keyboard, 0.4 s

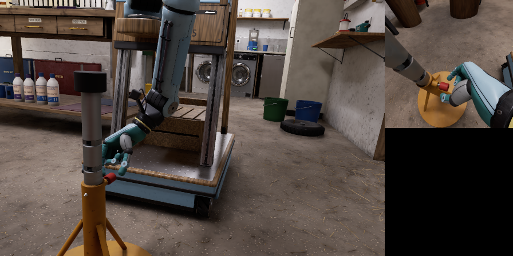R -190 282 622, 0 77 -64, -94 21 25, 25, tips 15 19 124, 16 74 125, 6 44 74, -10 40 66, -21 39 59. Camera 578, 2 24 97, 100 -7 0

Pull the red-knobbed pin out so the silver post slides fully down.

> f4 s3 x9 thumb 0 4 0 index 0 -5 0
